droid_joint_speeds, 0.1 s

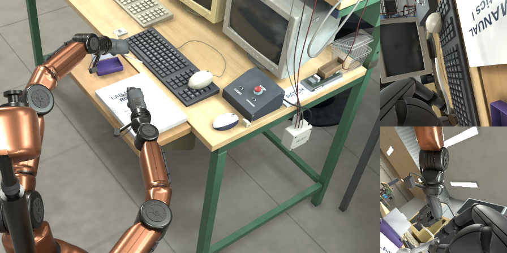R joints -15 100 82 50 -1 2 -100, 540 422 85, 31 80 -51, 18 48 86, 0, tips 13 30 104, 13 48 105, 6 37 55, -8 35 49. L joints 51 46 41 44 -24 33 -82, 626 615 100, 40 59 -70, -87 49 -8, 0, tips 13 -33 103, 14 -44 105, 5 -38 53, -8 -36 47. Torso joints 10. Camera -230 -808 1399, 46 54 -71, 80 -59 8

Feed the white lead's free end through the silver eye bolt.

[0.00, 0.00, 0.00, 0.01, 0.00, 0.00, 0.00, 1.00, 0.000, 0.000, 0.000, 0.000, 0.000, 0.000, 0.000, 0.000, 0.000, 0.000, 0.000, 0.000, 0.17, -0.07, -0.03, 0.53, 0.01, -0.43, 0.06, 1.00, 0.000, 0.000, 0.000, 0.000, 0.000, 0.000, 0.000, 0.000, 0.000, 0.000, 0.000, 0.000, 0.000]
